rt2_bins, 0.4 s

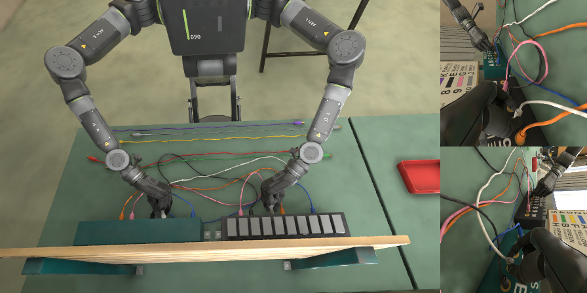R 641 -174 63, 72 2 -69, -1 100 2, 0, tips 10 37 123, 20 57 125, 6 45 62, -10 43 56, -22 42 51. L 644 188 60, 72 -4 -70, 4 100 -1, 1, tips 16 -36 124, 17 -58 125, 7 -45 62, -10 -43 56, -22 -42 51. Base. Camera 832 32 809, -50 -1 -87, 4 100 -3

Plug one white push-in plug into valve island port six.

0 130 129 128 128 128 128 254 129 130 127 128 128 128 128 128 128 128 128 128 128 128 128 123 129 128 128 128 128 255 128 130 129 127 126 129 128 128 128 128 128 128 128 128 128 128 128 128
